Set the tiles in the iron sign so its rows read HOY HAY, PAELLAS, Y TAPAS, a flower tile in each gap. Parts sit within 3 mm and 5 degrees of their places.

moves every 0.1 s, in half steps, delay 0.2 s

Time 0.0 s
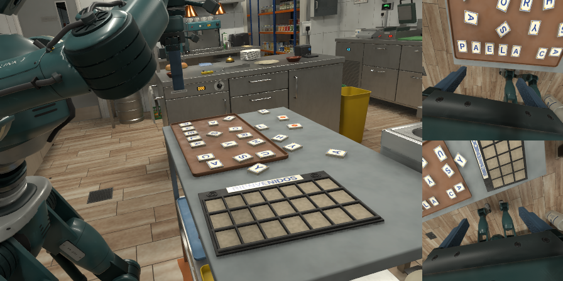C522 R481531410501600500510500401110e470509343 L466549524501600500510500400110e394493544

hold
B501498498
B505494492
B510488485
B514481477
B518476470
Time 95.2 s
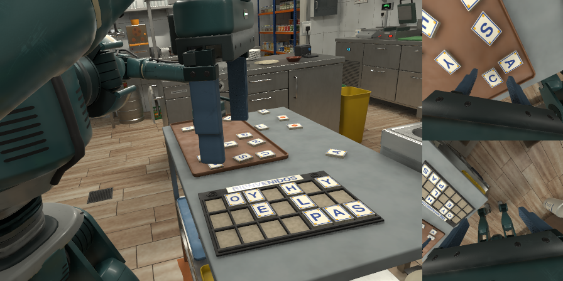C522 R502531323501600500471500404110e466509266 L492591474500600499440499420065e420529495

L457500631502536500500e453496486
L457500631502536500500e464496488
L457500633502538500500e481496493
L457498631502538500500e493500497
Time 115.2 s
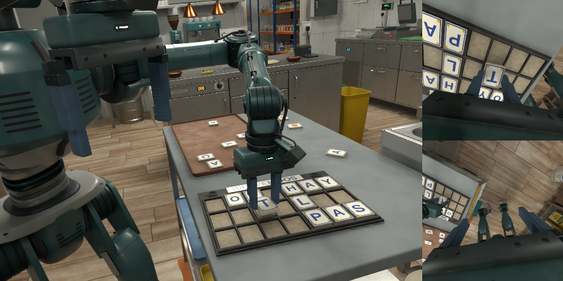C522 R473531333501600499441500420110e420509291 L520593381500600501403500475039e520521452

L503506479500508500500
L502504489
hold
hold
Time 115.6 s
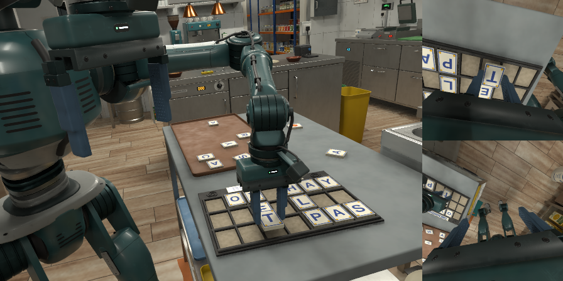C522 R473531333501600499441500420110e420509291 L521595374500600500401500483039e521522447

hold
hold
L500500500
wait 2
L507510505500500498500
L512518508
L510518509500498498500
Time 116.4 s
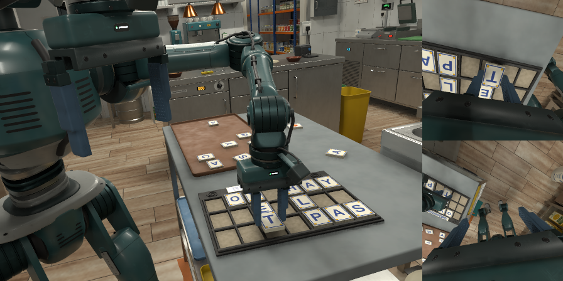C522 R473531333501600499441500420110e420509291 L521595374500600500401500483039e521522447

L505512503
L500508500
L500508498
L500506498
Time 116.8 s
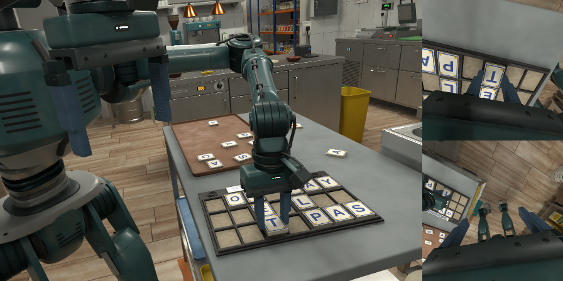C522 R473531333501600499441500420110e420509291 L523599375501600500402501482039e520523447

L500506500
hold
hold
L500502500500500500521
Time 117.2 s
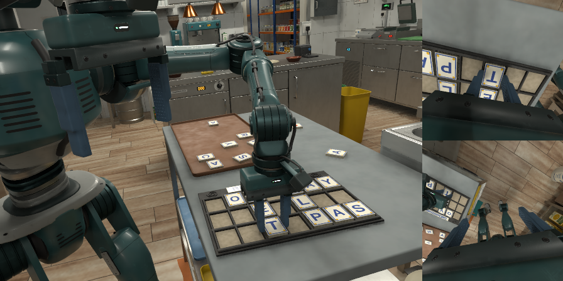C522 R472531333501600499441500420110e420509291 L523600375501600500402501482039e520524447

hold
hold
L498502500
hold
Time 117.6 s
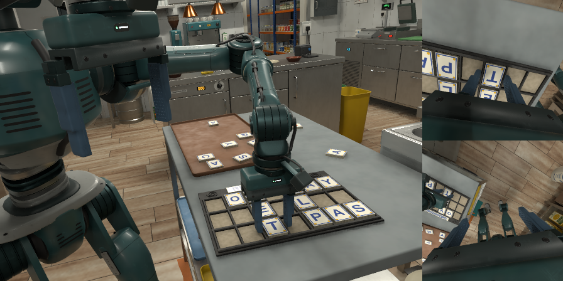C522 R473531333501600499441500420110e420509291 L523600375501600500402501482059e520524447

hold
L500494500
L500482500
L501474506
L501470516
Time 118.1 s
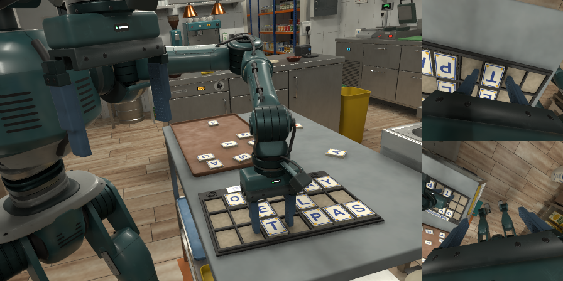C522 R473531333501600499441500420110e420509291 L522599375501600500402501482060e520523447

L502472534500498500500
L503476556500496500500
L505484578500492500500
L508490598500492500500
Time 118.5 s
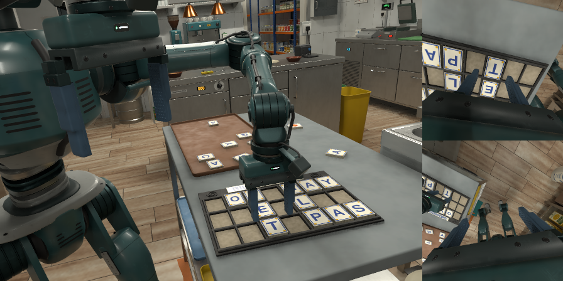C522 R473531333501600499441500420110e420509291 L523593382501600500402501481060e520521455

L509496614500490502500e467496607
L509498628500490502500e453498617
L508500633500490502500e440504617
L508500634502488500500
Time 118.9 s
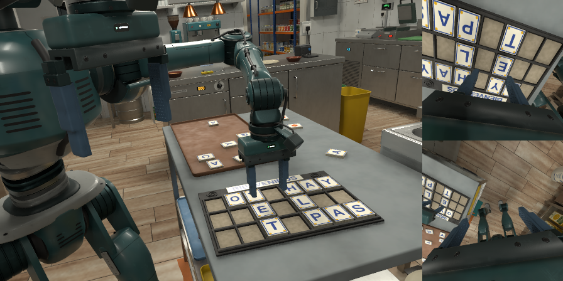C522 R473531333501600499441500420110e420509291 L525592405501600499403501474060e513520478

L508500634502488500500
L508500631500490500500
L508500633500490502500
L510500634502488502500
